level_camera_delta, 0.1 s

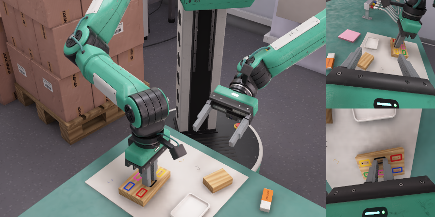R -35 718 678, 0 100 0, -56 0 -83, 12. L 122 644 754, -54 34 -77, -82 0 58, 88. Camera 751, 0 60 80, 100 0 0

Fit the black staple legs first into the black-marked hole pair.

R499499500500500500503 L500500500
